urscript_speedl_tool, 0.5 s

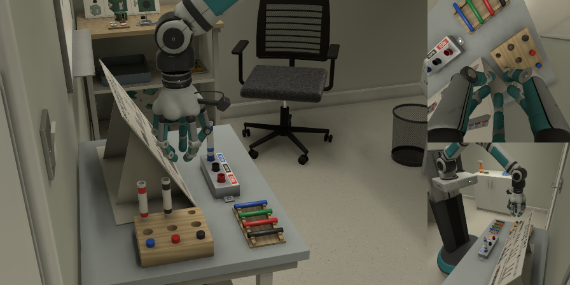R -83 522 1027, 0 100 0, -96 0 -26, 31, tips 0 -23 147, 22 -7 146, 14 19 147, -14 19 147, -22 -7 146. Base. Camera 714, -1 44 90, 100 3 0

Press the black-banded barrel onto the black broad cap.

speedl(in_tool([0.003, 0.069, 0.010, 0.00, 0.00, 0.00]), a=5)
rq_move(205)
set_thumb([0.000, 0.000, 0.000])
set_index([0.000, 0.000, 0.000])
set_middle([0.000, 0.000, 0.000])
set_ring([0.000, 0.000, 0.000])
set_little([0.000, 0.000, 0.000])
set_base([0.000, 0.000, 0.000])
